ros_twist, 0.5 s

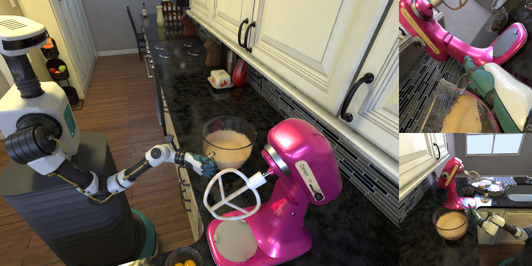R 615 -230 130, 99 -3 12, -2 -100 -9, 0, tips 54 100 78, 22 49 72, 5 50 69, -12 50 76, -30 57 83. Camera 381 -794 730, 21 76 -62, 96 -27 0

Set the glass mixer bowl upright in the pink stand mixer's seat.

twist: {linear: {x: 0.024, y: -0.057, z: 0.009}, angular: {x: 0.09, y: -0.05, z: -0.42}}
gripper: {position: 0.000}
thumb: {thumb_x: 0.000, thumb_y: 0.000, thumb_z: 0.000}
index: {index_x: 0.001, index_y: -0.003, index_z: -0.005}
middle: {middle_x: 0.000, middle_y: -0.004, middle_z: -0.005}
ring: {ring_x: 0.000, ring_y: -0.002, ring_z: -0.005}
little: {little_x: 0.001, little_y: -0.004, little_z: -0.004}
